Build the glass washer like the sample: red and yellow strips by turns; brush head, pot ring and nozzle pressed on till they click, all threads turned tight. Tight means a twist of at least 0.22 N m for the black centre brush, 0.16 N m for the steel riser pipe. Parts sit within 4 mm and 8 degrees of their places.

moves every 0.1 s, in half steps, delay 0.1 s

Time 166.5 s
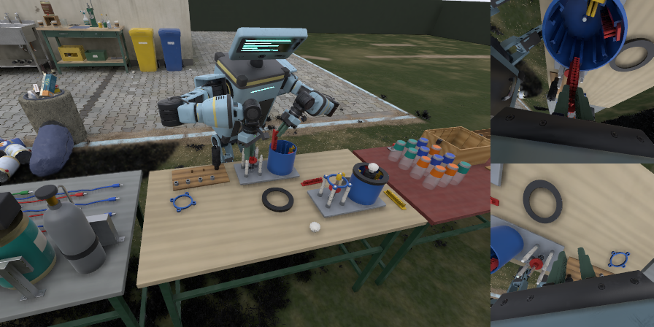C536 R510644455500600500440500420023e433596458 L548649514446583487525501403013e628629573

L502560499
L502582499
L499588498
L499584498
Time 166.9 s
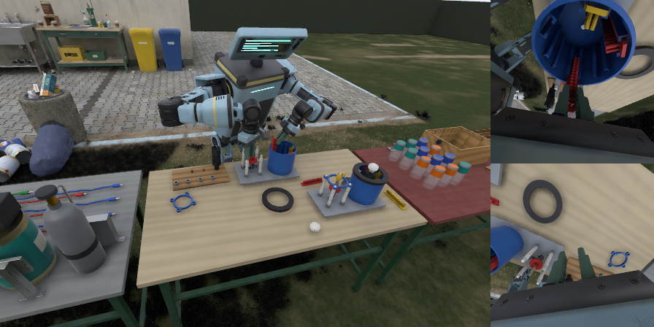C536 R510644455500600500440500420023e433596458 L548663514446583487525501403013e628635576

L502570499
L502550499
L500534500
L500516500
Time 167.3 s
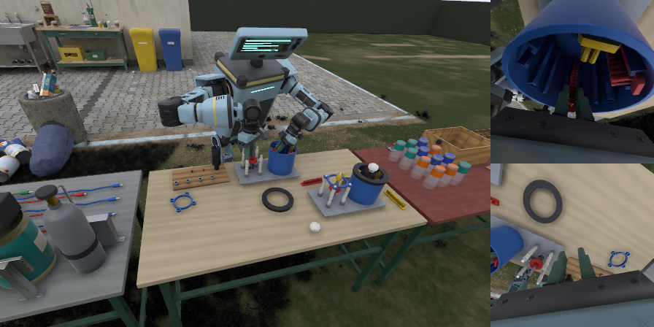C536 R510644455500600500440500420023e433596458 L548677514446583487525501403013e626642580

hold
hold
L500500500500500500510
hold
hold
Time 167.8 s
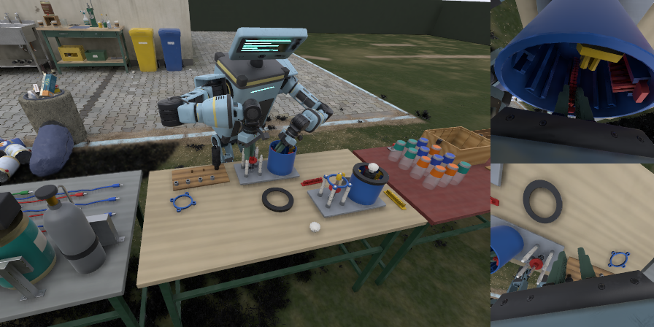C536 R510644455500600500440500420023e433596458 L548678514446583487525501403017e626643580

hold
L500484500
L500454500
L510428501496502498500
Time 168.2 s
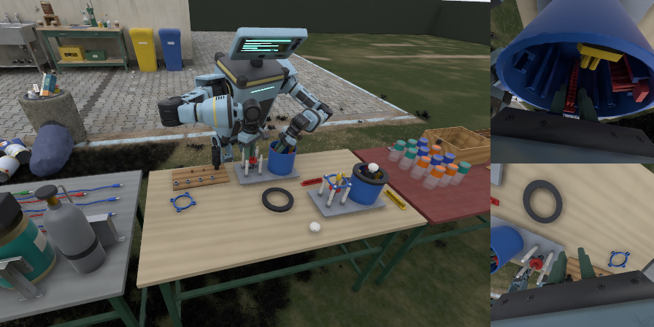C536 R510644455500600500440500420023e433596458 L548677514446583487525501403023e626643580

L526416505491506494500
L556430508483512487500
L592460510471520480500
L615492512466524474500
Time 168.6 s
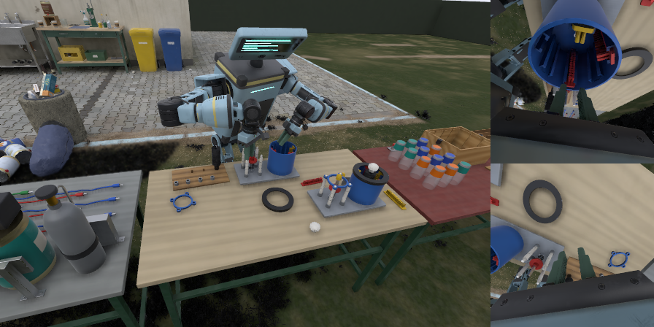C536 R510644455500600500440500420023e433596458 L555660514450585483520493402023e631634580

L623514514464526471500e538478594
L622524513464526468500
L622526513466526467500
L622526513468526466500
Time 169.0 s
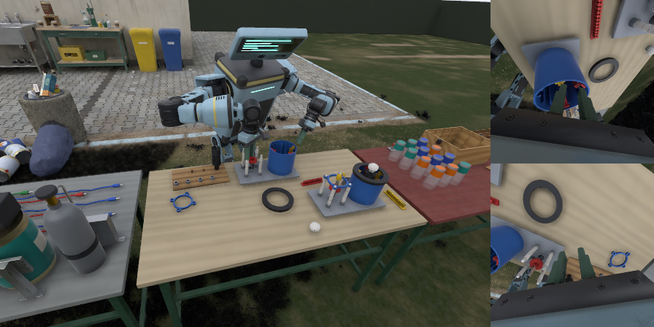C536 R510644455500600500440500420023e433596458 L581662517464588468497464407023e639629600

L621526511469526465500
L619526512470524462500
L622524513470524462500
L622524513472524461500e496482570
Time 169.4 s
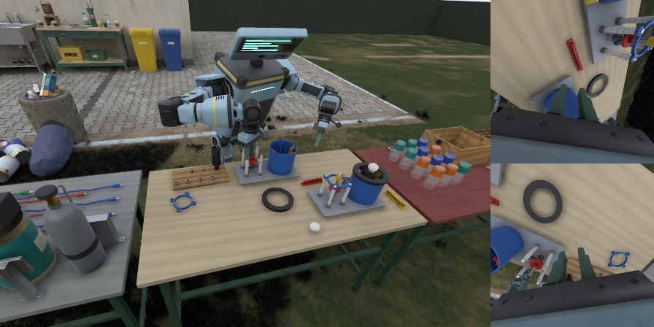C536 R510644455500600500440500420023e433596458 L608668519479585452468448421023e641628619

L622524513474524457500
L622524513476522456500
L620524514477522458500
L620522514478522455500
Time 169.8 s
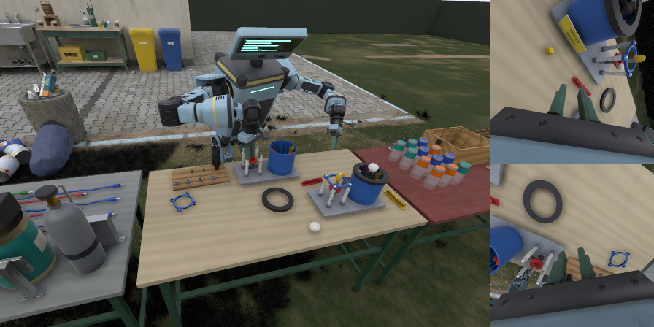C536 R510644455500600500440500420023e433596458 L635673522494578438439448440023e640625633

L620522514479520454500
L616520514480518456500
L606518513484514458500
L598520511485512460500
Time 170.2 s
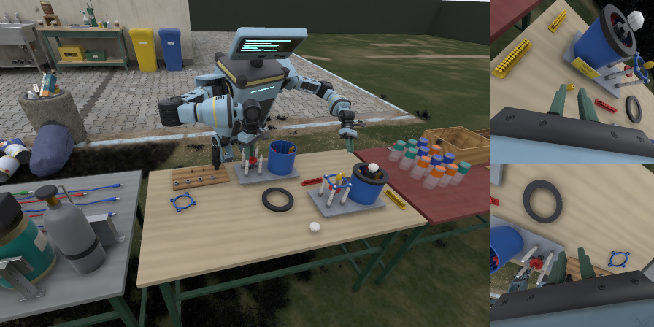C536 R510644455500600500440500420023e433596458 L662678525507567426416464460023e638625638

L585524509487512463500
L578528509489510467500
L574532507490508468500e485556479
L567548506492506472500e478574471
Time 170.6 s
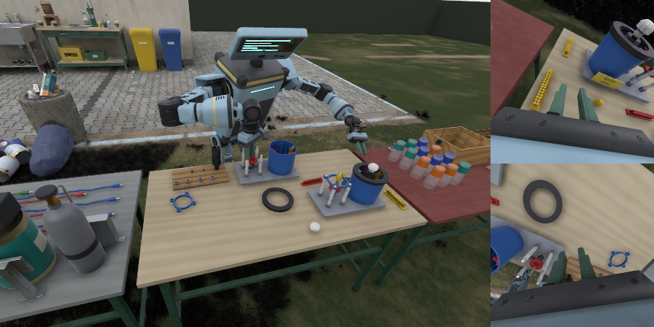C536 R510644455500600500440500420023e433596458 L681683527517555418406485470023e637630637

L554562507495506477500
L534560505497504483500
L514542501
L503524501
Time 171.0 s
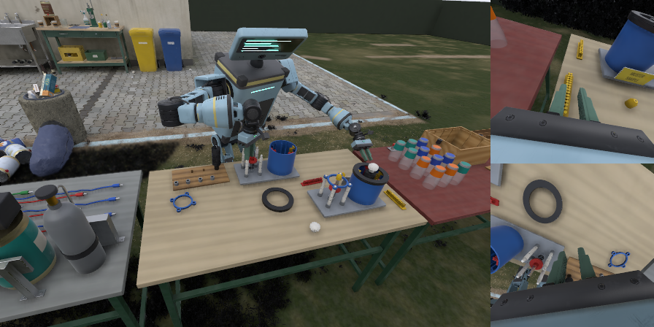C536 R510644455500600500440500420023e433596458 L693695528522548415403499475023e632645630

L500508500
hold
hold
hold
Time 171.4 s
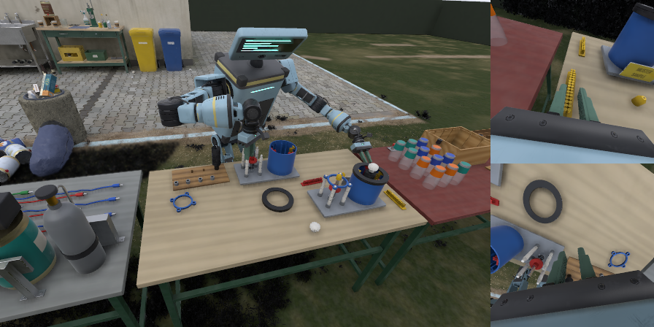C536 R510644455500600500440500420023e433596458 L693699528522548415403500475023e631648628

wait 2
L500514504500500500509
L501528509501500502500
L500532507
L500526504
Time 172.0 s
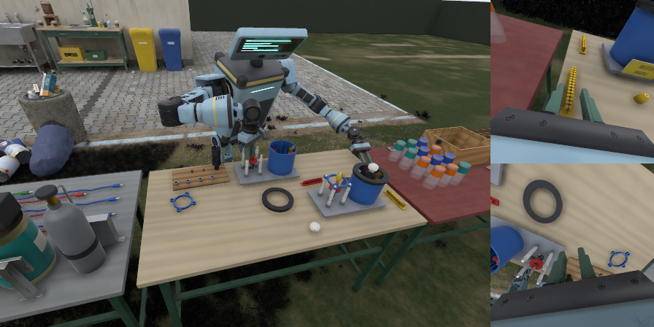C536 R510644455500600500440500420023e433596458 L693702529522548415403500475032e630649627

L498516501
hold
hold
L500500500500500500477
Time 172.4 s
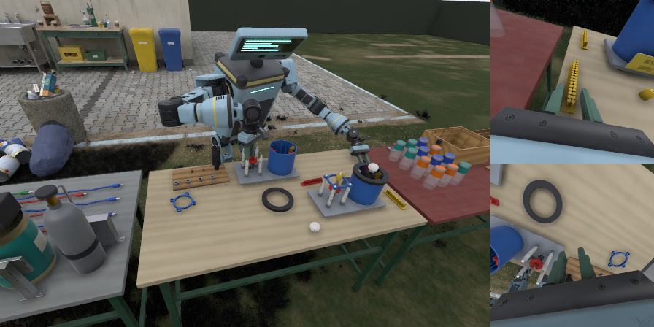C536 R510644455500600500440500420023e433596458 L693705530522548415403499475032e629651626

hold
hold
hold
hold
L500500500500500500495
L500500500500500500504
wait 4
L497470499
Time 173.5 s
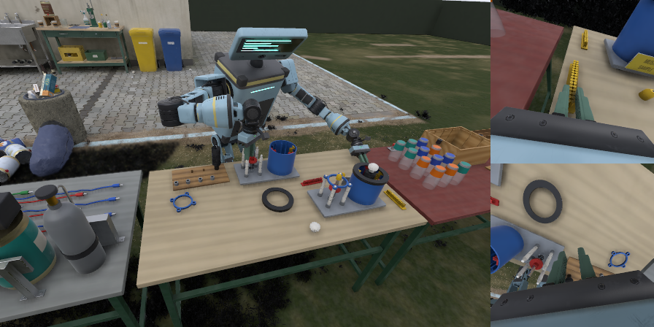C536 R510644455500600500440500420023e433596458 L693705530522548415403500475013e629651626

L492438498502504496500
L471412494510514482500
R500500500 L443408490516522469500
L420420487522532459500
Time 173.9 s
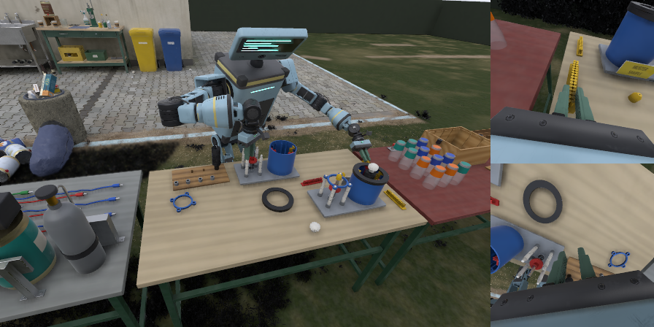C536 R510644455500600500440500420023e433596458 L691693529521550416402506479013e633643633

L405436482526540450500
L395446481527546444500
L390452480529552443500
L389454478528556441500
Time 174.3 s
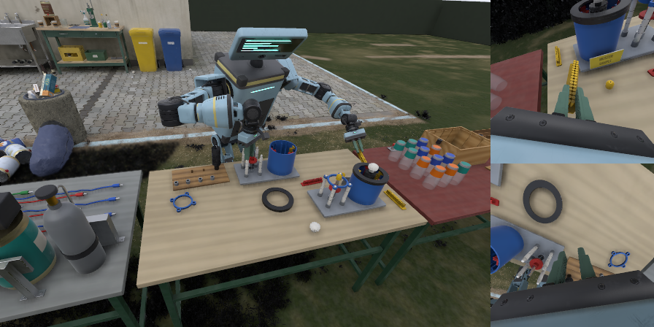C536 R510644455500600500440500420023e434596458 L671678526518557420410543511013e637628641

L389454478526556442500e508478490
L387454479525558445500
L389452478524560446500
L387456479523562449500
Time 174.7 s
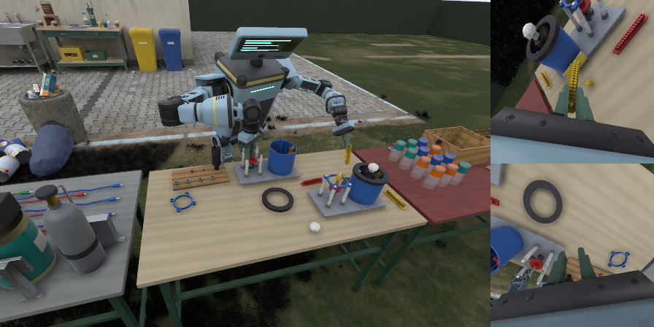C536 R510644455500600500440500420023e433595458 L647667522511566426450568553013e638623639

L387452479522562447500
L390452480521564450500
L390454480519566454500
L390454480517568455500e514478415
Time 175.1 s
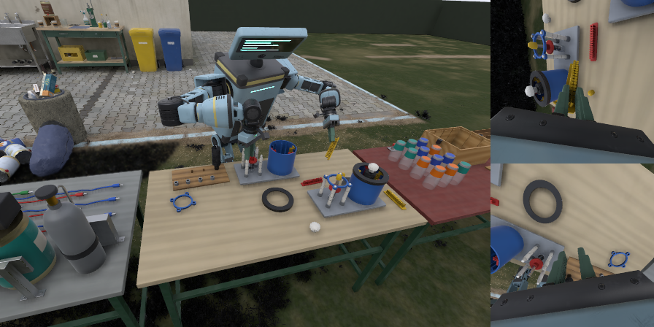C536 R510644455500600500440500420023e434596458 L622657518505574433510566575013e641622628

L390454480515568456500e510470405
L390452480514570457500e504466397
L390454480513572459500e496460393
L388452481511574461500
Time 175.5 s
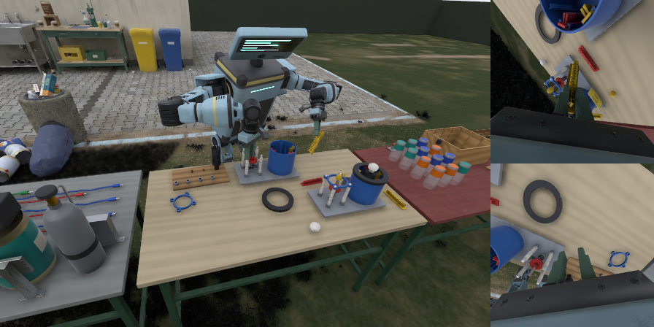C536 R510644455500600500440500420023e434595458 L598646513499581441566545560013e643616607

L390452480511574463500
L390456480507574465500
L393466481506574468500
L406496484505566474500
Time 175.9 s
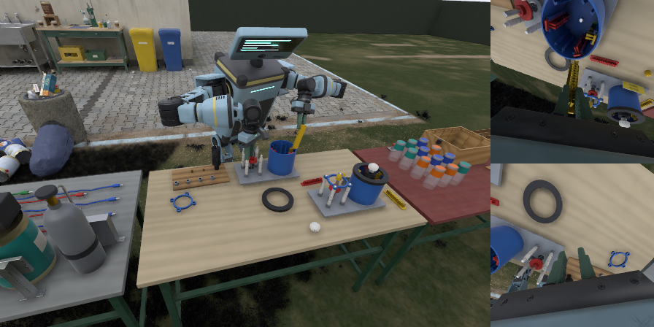C536 R510644455500600500440500420023e434595458 L573636509492586450598517513013e638605582

L426524486502552480500
L454538490500532488500
L482540497500514496500
L496526500
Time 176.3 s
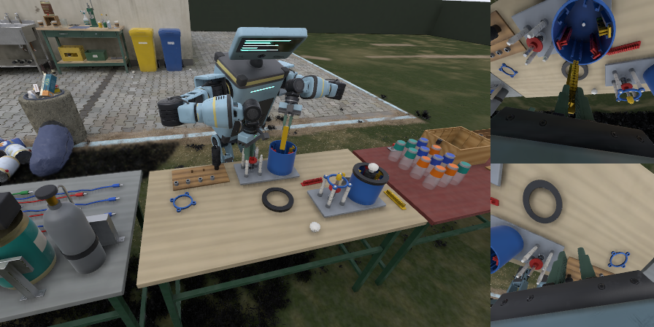C536 R510644455500600500440500420023e434596458 L556639506487589456597502474013e630603568

hold
L500500500
hold
hold
hold
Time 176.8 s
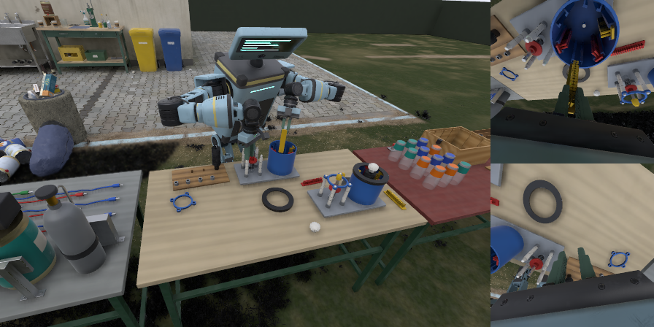C536 R510644455500600500440500420023e433595458 L556642507486589457596502473013e630605568

L502500499
L504504495499498498500
L506506494
L502508496500498500500
L500510500
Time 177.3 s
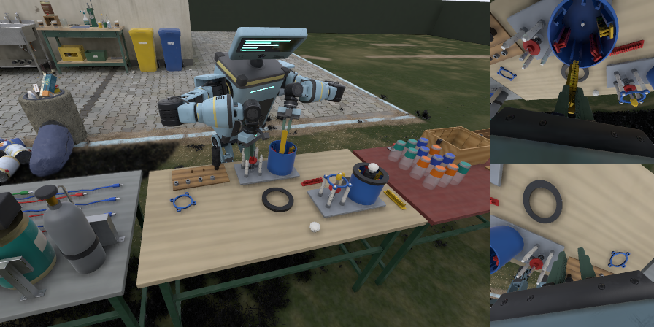C536 R510644455500600500440500420023e433596458 L557643506487589456597501474013e630606568

L500512500
L500512500
L500510500
L500510500
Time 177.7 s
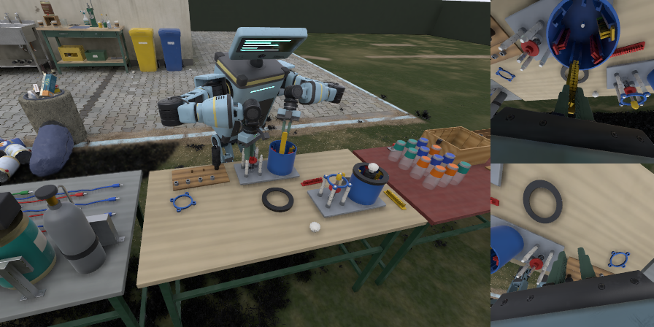C536 R510644455500600500440500420023e433596458 L557646506487589456597501474013e630607568

L500510500
L500510500
L500510500
L500510500
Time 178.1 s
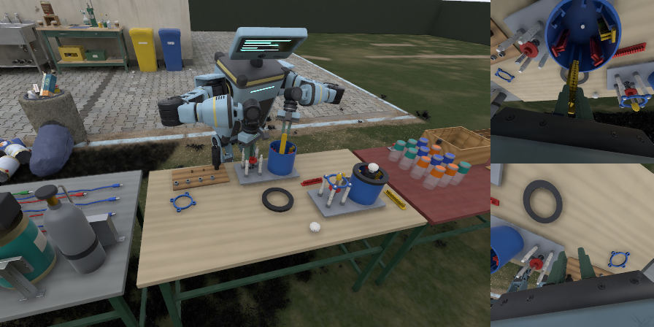C536 R510644455500600500440500420023e433595458 L557648506487589456597501474013e630609568

hold
hold
hold
L500528500
L502560499
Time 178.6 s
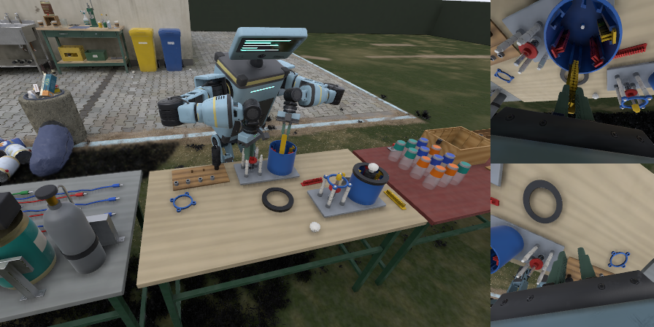C536 R510644455500600500440500420023e433595458 L557649506487589456597501474013e630609569

L502582499
L501588497
L501582497
L501570497
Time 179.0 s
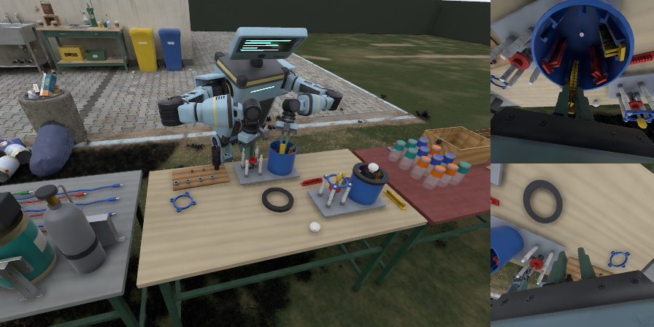C536 R510644455500600500440500420023e434596458 L557665506487589456597501474013e629619570

L501552497
L501534497
L499516498
hold
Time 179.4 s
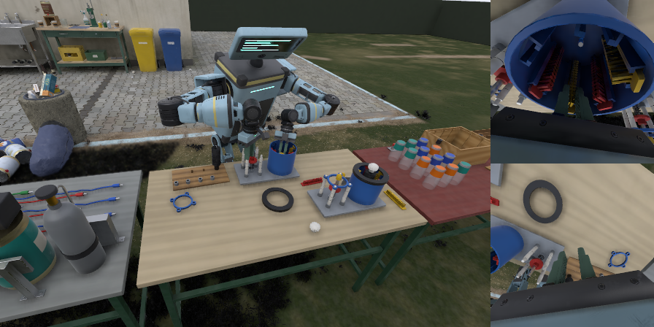C536 R510644455500600500440500420023e433595458 L557677506487589456597501474013e629626572

L501500497
hold
L500500500
hold
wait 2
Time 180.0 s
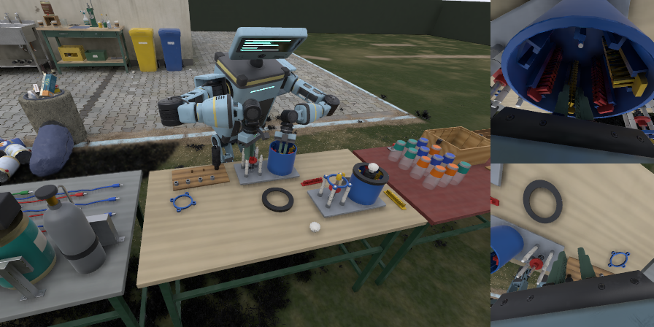C536 R510644455500600500440500420023e433596458 L557678506487589456597501474013e629627572

L500500500500500500500
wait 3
L499500498500500500510
hold
L500500500
